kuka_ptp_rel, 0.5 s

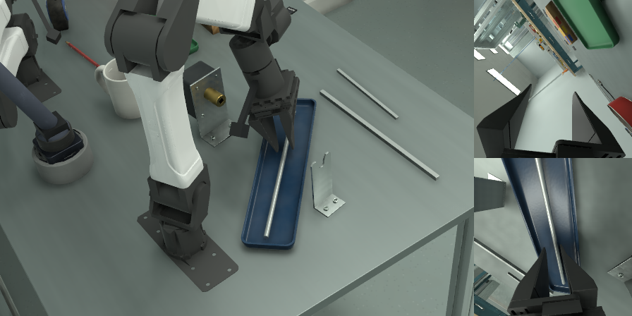R joints 24 2 126 48 105 -19, 298 -257 29, 18 -21 -96, -65 71 -28, 26. L joints -56 -89 171 21 27 26, 256 303 137, 99 -13 -10, 5 80 -60, 75. Camera -238 -1011 886, 37 63 -69, 79 -60 -12

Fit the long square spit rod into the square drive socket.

R: PTP_REL {A1 -6.82, A2 4.80, A3 -11.77, A4 1.03, A5 -4.72, A6 -30.25}
R: GRIP(33.3)
